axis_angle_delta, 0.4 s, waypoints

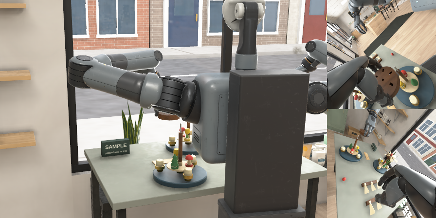R 453 -353 314, 1 0 -100, 64 77 1, 22, tips 17 27 124, 25 66 124, 6 66 125, -13 40 66. L 482 146 258, 0 0 -100, 1 100 0, 79, tips 17 2 124, 28 -95 125, 6 -93 124, -14 -43 56. Base. Camera -1096 447 670, 96 -17 -24, -17 -98 1

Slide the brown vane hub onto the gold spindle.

right position: -0.1 -0.1 0.0; gripper: 2.3; thumb: 0.0 0.0 0.0; index: 0.0 0.0 0.0; middle: 0.0 0.1 0.0; ring: 0.0 0.0 0.0
left position: -1.0 -0.9 -0.1; gripper: 6.4; thumb: 0.0 -2.0 0.1; index: -0.1 1.1 0.1; middle: 0.0 0.9 0.0; ring: 0.0 0.0 0.0
base: 0.0 0.0 0.0
